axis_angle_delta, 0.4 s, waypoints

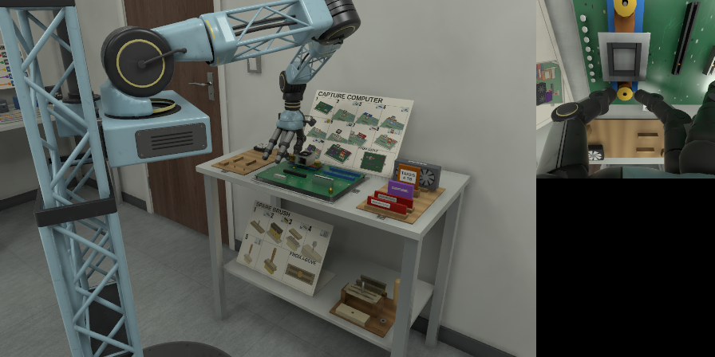R 645 427 59, -1 0 -100, -91 -42 0, 28, tips 0 -27 176, 30 124 158, 0 24 177, -30 124 158. Base. Camera -48 -911 570, 37 85 -38, 91 -41 -2

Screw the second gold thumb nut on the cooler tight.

position: -2.2 0.3 -0.1; rotation: -0.03 -0.19 0.98 2.5; gripper: 2.8; thumb: 0.0 0.0 0.0; index: 0.0 0.1 -0.1; middle: 0.0 0.0 0.0; ring: 0.0 0.1 -0.1
base: 0.0 0.0 0.0
